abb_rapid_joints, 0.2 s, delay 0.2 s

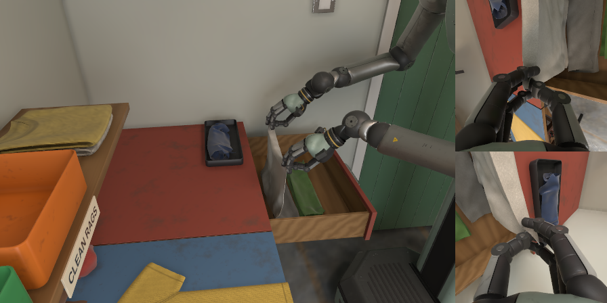R joints -10 32 -13 108 -3 -48 40, 559 -321 905, 72 -8 -69, 68 -7 73, 0, tips 0 0 142, 23 -6 142, 0 13 149, -23 -6 142. L joints 28 20 -73 96 12 -59 49, 558 -43 903, 68 -22 -69, -66 21 -72, 0, tips 0 -2 141, 23 5 142, 0 -15 150, -23 5 142. Torso joints 884. Base. Camera 813 790 1511, -6 -84 -54, -100 9 -3
T_ROB_R: MoveAbsJ [-10.2,32.1,-12.7,108.0,-3.1,-48.3,40.1], vmax, fine, tool0;
T_ROB_R: g_MoveTo 0.0;
T_ROB_R: Set_thumb [0.0,-0.2,142.5];
T_ROB_R: Set_index [23.0,-5.7,142.2];
T_ROB_R: Set_middle [0.0,12.6,149.3];
T_ROB_R: Set_ring [-23.0,-5.7,142.0];
T_ROB_L: MoveAbsJ [28.0,20.4,-72.8,95.9,12.2,-58.7,48.7], vmax, fine, tool0;
T_ROB_L: g_MoveTo 0.0;
T_ROB_L: Set_thumb [0.0,-2.1,140.8];
T_ROB_L: Set_index [23.0,4.6,142.2];
T_ROB_L: Set_middle [0.0,-15.2,150.1];
T_ROB_L: Set_ring [-23.0,5.0,142.4];
Set_torso [884.4];
Set_base [0.0,0.0,0.0];

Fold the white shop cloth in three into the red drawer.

T_ROB_R: MoveAbsJ [-12.5,32.3,-13.2,107.9,-1.8,-47.0,39.5], vmax, fine, tool0;
T_ROB_R: Set_thumb [0.0,12.4,134.9];
T_ROB_R: Set_index [23.0,-6.0,142.0];
T_ROB_R: Set_middle [0.0,-6.3,141.7];
T_ROB_R: Set_ring [-23.0,-5.4,142.7];
T_ROB_L: MoveAbsJ [26.8,20.7,-74.8,95.9,14.5,-58.1,48.5], vmax, fine, tool0;
T_ROB_L: Set_thumb [0.0,-11.9,135.1];
T_ROB_L: Set_index [23.0,4.7,142.3];
T_ROB_L: Set_middle [0.0,4.6,142.1];
T_ROB_L: Set_ring [-23.0,5.1,142.5];
Set_base [0.2,0.1,0.0];
